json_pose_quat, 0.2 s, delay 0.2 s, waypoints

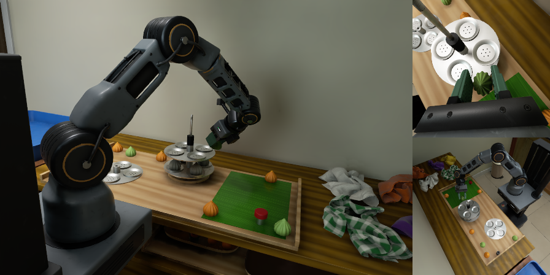R 546 -144 166, 32 62 -71, 89 -46 0, 36. Base. Camera -344 -404 466, 91 30 -30, 33 -94 7
{"arm": {"position": [0.546, -0.144, 0.166], "rotation": [0.196, -0.792, -0.479, -0.323], "gripper": 0.036}, "base": [0.000, 0.000, 0.000]}

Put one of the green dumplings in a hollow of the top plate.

{"arm": {"position": [0.512, -0.093, 0.166], "rotation": [0.200, -0.788, -0.486, -0.320], "gripper": 0.035}, "base": [0.000, 0.000, -0.001]}
